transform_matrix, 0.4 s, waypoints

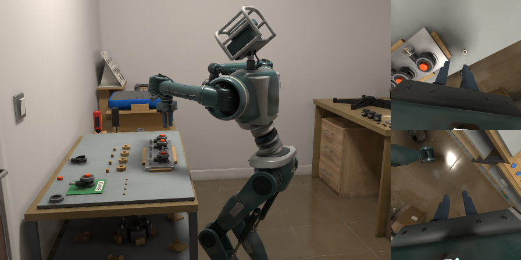R 360 -308 172, 0 0 -100, 100 1 0, 31. L 490 -18 113, -2 -1 -100, -16 -99 1, 31. Base. Camera -632 1692 585, 47 -85 -24, -87 -49 -2
right matrix: -0.008 1.000 -0.004 0.360 1.000 0.008 -0.004 -0.308 -0.004 -0.004 -1.000 0.172; gripper: 0.031
left matrix: 0.986 -0.164 -0.016 0.490 -0.164 -0.986 -0.005 -0.018 -0.015 0.008 -1.000 0.113; gripper: 0.031
base: 0.000 0.000 0.000

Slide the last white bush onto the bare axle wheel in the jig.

right matrix: -0.008 1.000 -0.004 0.360 1.000 0.008 -0.003 -0.308 -0.003 -0.004 -1.000 0.172
left matrix: 0.984 -0.179 -0.009 0.502 -0.179 -0.984 -0.004 -0.047 -0.008 0.005 -1.000 0.056
